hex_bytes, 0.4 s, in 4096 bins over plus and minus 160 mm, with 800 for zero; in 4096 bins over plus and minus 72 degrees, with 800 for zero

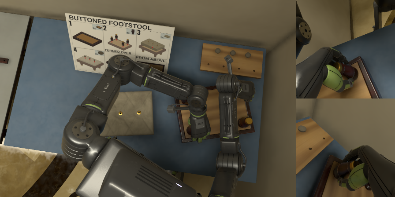R 389 1159 245, 0 100 1, 100 0 0, 40, tips 14 19 124, 21 74 126, 4 75 126, -13 68 121, -28 70 109. L 185 1157 77, -1 100 0, -23 0 97, 40, tips 15 -20 124, 21 -75 126, 3 -75 125, -12 -69 122, -27 -71 109. Base. Camera 1236, 0 98 18, 100 0 0

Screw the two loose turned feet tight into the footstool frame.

7F97F58058057FE56770B8087AA80280385E8027FF8548038008938007FE88A8018047FB8047F77FF56A70C7FD8798018007CD7FF7FE7CE7FE80076F8007FF77D801800800800
